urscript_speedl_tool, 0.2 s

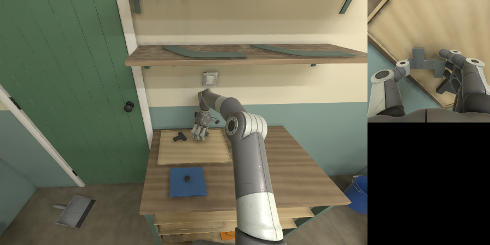R 127 679 727, 0 100 0, -56 0 -83, 77, tips 0 -48 176, 30 32 177, 0 52 178, -30 51 178. Base. Camera 735, 0 63 78, 100 0 0

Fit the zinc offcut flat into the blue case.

speedl(in_tool([0.125, -0.059, -0.106, -0.05, -0.01, 1.33]), a=5)
rq_move(151)
set_thumb([0.000, 0.000, 0.000])
set_index([0.000, 0.000, 0.000])
set_middle([0.000, 0.000, 0.000])
set_ring([0.000, 0.000, 0.000])
set_base([0.000, 0.000, 0.00])
